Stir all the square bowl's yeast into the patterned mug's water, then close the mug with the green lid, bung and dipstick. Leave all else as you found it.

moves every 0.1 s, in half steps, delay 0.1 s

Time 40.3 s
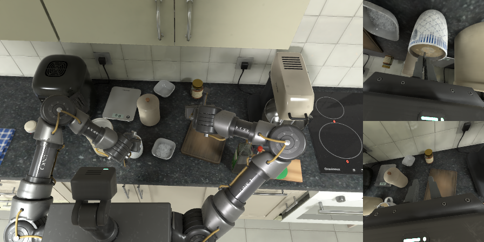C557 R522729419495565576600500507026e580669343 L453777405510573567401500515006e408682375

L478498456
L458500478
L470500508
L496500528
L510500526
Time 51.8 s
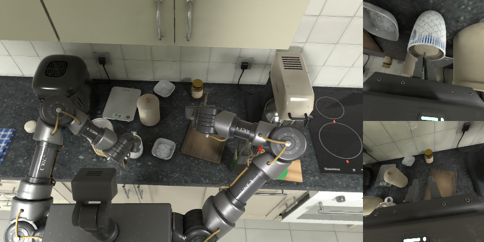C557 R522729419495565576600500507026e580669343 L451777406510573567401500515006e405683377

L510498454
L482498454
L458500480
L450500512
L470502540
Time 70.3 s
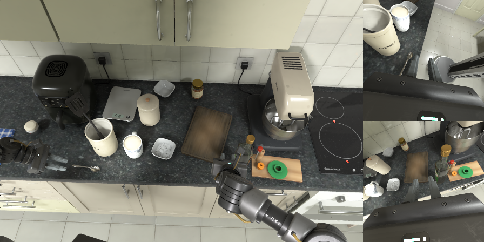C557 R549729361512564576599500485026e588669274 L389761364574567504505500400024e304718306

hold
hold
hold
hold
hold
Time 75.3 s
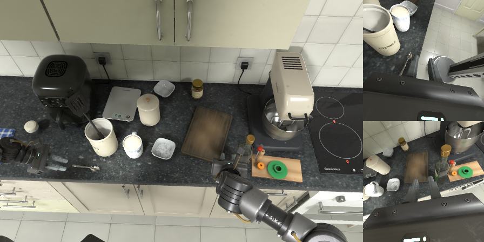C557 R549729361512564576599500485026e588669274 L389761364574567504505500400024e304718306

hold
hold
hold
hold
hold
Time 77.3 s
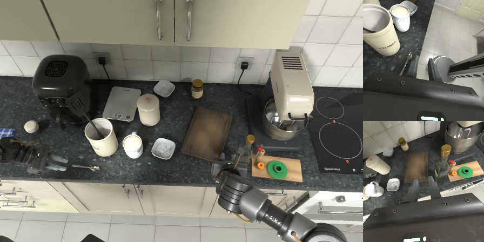C557 R549729361512564576599500485026e588669274 L389761364574567504505500400024e304718306

hold
hold
hold
hold
hold
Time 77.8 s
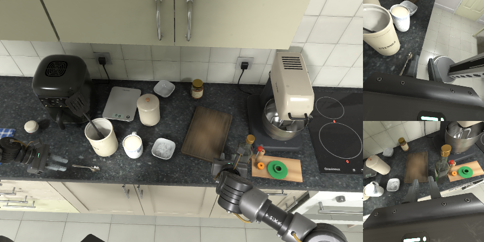C557 R549729361512564576599500485026e588669274 L389761364574567504505500400024e304718306

hold
hold
hold
hold
R511508495500502500503
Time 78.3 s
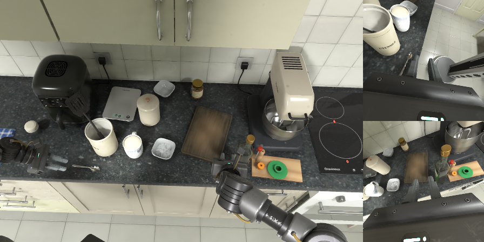C557 R549729361512564576599500485026e588669274 L389761364574567504505500400024e304718306

R525518488500502500507
R548536476500506500500
R568550467502508499506
R583562464502510499500
R588566470502510499505e555572453
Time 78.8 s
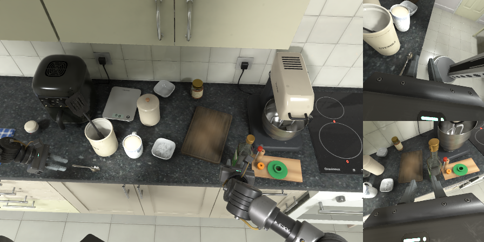C557 R558736356515564575598500481039e594675270 L389761364574567504505500400024e304718306

R588572484500510500500e550576457
R586574498500510500506e547584464
R587576509502510499500
R588578512502512499505
R588576515502512499500e527582473
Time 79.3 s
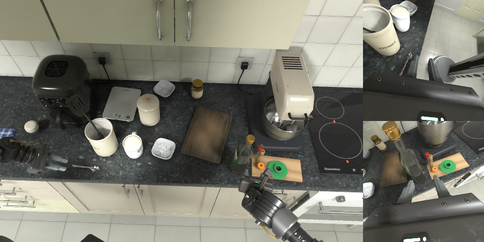C557 R582756355522563574596500471055e608699259 L389761364574567504505500400024e304718306

R585576519502510499503
R582576527502510499500
R580574536502510499500
R576574545502510499500
R574574551503510501504
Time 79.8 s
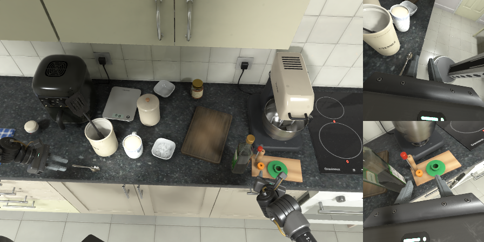C557 R602775362530563572593499463058e611713258 L389761364574567504505500400024e304718306

R569570551503510501500
R565564546502508499500e494536538
R549548536502506499500e493528532
R532532524503504501500
R513514514
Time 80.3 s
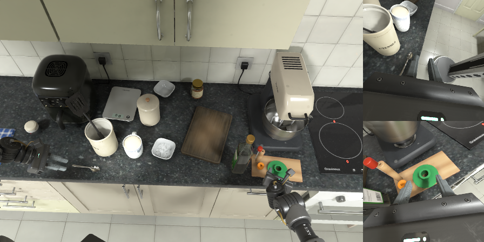C557 R617789371534562571590500456062e609720266 L389761364574567504505500400024e304718306

hold
hold
hold
hold
hold
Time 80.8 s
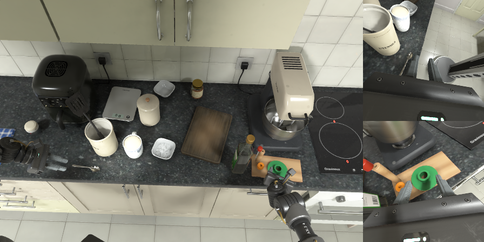C557 R617790372534562571590500456062e609720266 L389761364574567504505500400024e304718306

hold
hold
R501500502
hold
hold
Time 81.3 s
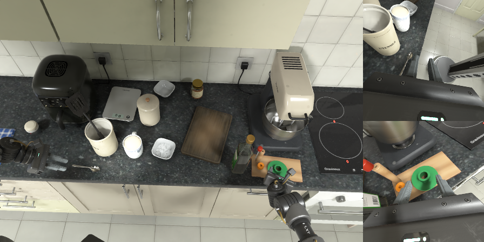C557 R617790372534562571590500456062e609720266 L389761364574567504505500400024e304718306

hold
hold
hold
hold
hold
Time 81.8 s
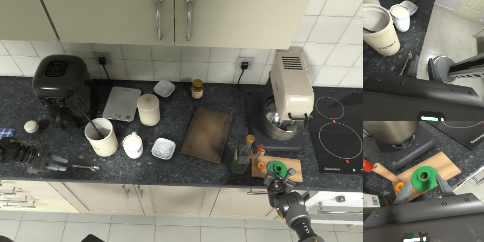C557 R617790372534562571590500456062e609720266 L389761364574567504505500400024e304718306

hold
hold
hold
hold
hold
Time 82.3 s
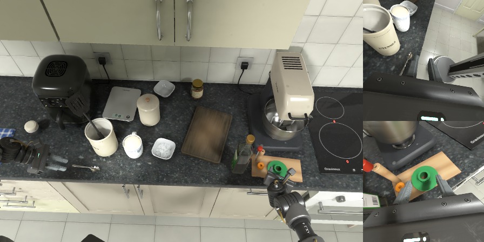C557 R617790372534562571590500456062e609720266 L389761364574567504505500400024e304718306

R505510511
R511522523
R518534538499500498500
R520538541
R517530534
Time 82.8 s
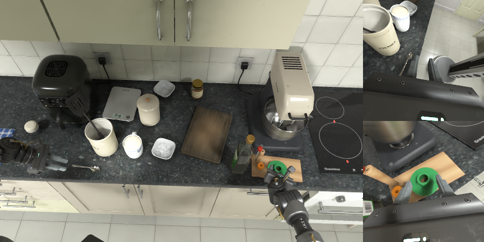C557 R620794377534562571590500456062e608722271 L389761364574567504505500400024e304718306

R511518522
R504506509
hold
hold
R500500500500500500460
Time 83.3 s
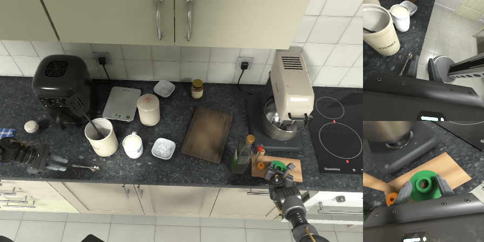C557 R621798381535562571590499456062e606724276 L389761364574567504505500400024e304718306

R501500502500500500460
R501500502500500500460
R500500500500500500460
R499500498500500500460
hold
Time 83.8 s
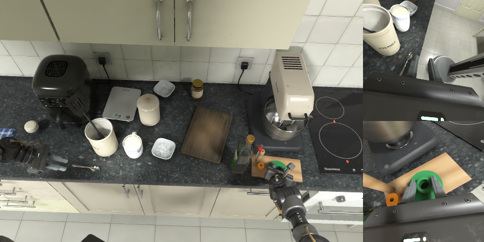C557 R622798381535562571590499456038e606724276 L389761364574567504505500400024e304718306

hold
hold
hold
hold
R502502499
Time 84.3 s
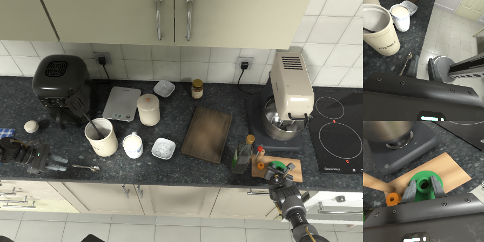C557 R621798381535562571590499456038e606724276 L389761364574567504505500400024e304718306

hold
hold
hold
hold
hold
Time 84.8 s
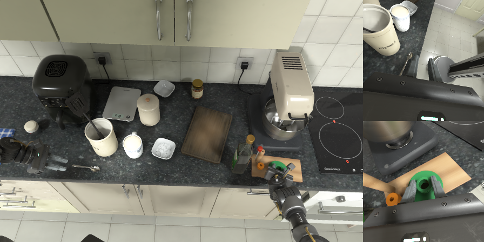C557 R622798381535562571590499456038e606724276 L389761364574567504505500400024e304718306

hold
hold
hold
hold
hold
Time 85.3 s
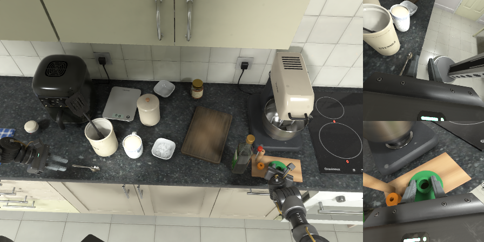C557 R622798381535562571590499456038e606724276 L389761364574567504505500400024e304718306

hold
hold
hold
hold
hold
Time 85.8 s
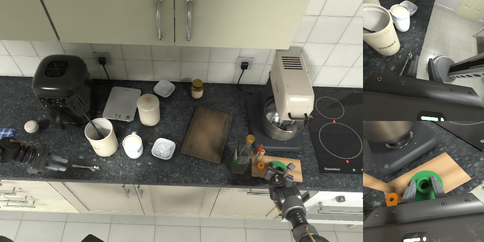C557 R622798381535562571590499456038e606724276 L389761364574567504505500400024e304718306

hold
hold
hold
hold
hold
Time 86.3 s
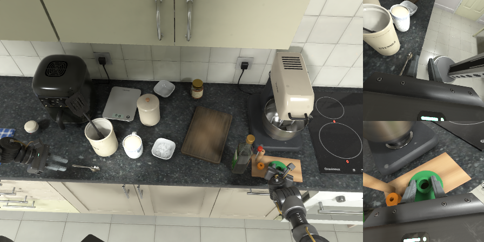C557 R622798381535562571590499456038e606724276 L389761364574567504505500400024e304718306

hold
hold
hold
hold
hold
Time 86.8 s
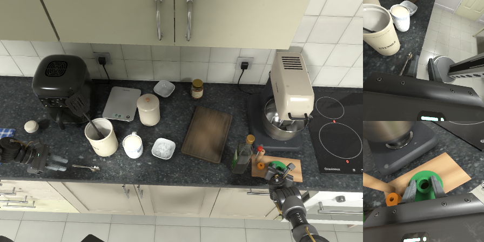C557 R622798381535562571590499456038e606724276 L389761364574567504505500400024e304718306

hold
hold
hold
hold
hold
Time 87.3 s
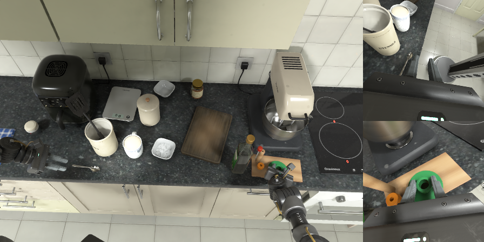C557 R622798381535562571590499456038e606724276 L389761364574567504505500400024e304718306

hold
hold
hold
hold
hold
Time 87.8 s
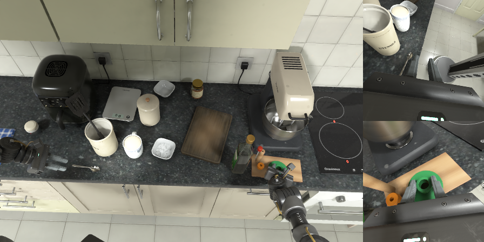C557 R622798381535562571590499456038e606724276 L389761364574567504505500400024e304718306

hold
hold
hold
hold
hold
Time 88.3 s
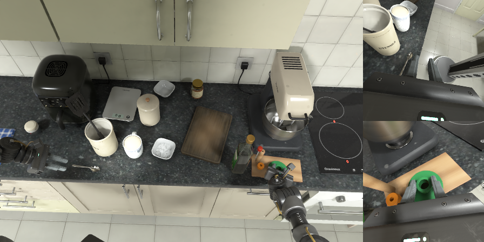C557 R622798381535562571590499456038e606724276 L389761364574567504505500400024e304718306

hold
hold
hold
hold
hold
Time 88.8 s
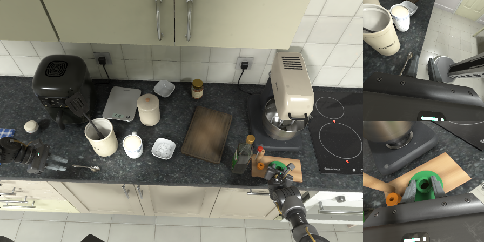C557 R622798381535562571590499456038e606724276 L389761364574567504505500400024e304718306

hold
hold
hold
hold
hold
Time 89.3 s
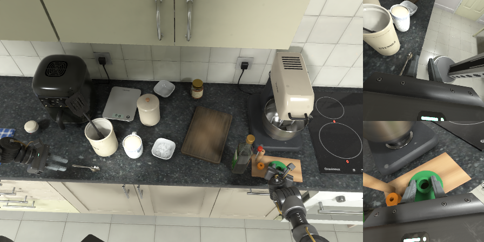C557 R622798381535562571590499456038e606724276 L389761364574567504505500400024e304718306

hold
R496486497
R490468489501498502500
R473452464503492501500
R455448435500486500500
